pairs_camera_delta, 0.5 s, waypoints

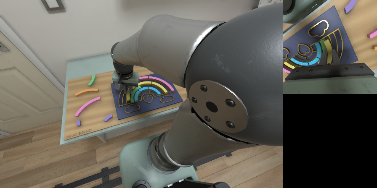R -67 -14 577, 0 57 83, -99 -11 8, 15. Base. Head -17 55. Camera 1333, 0 -57 -82

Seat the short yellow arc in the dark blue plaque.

position x=+0 y=+6 z=+2 rotation rx=-0.2 ry=+0.0 rz=-0.1 grip=-15 | base forward=+0 left=+0 turn_left=+0.0 | head pan=-0.1 tilt=+0.0
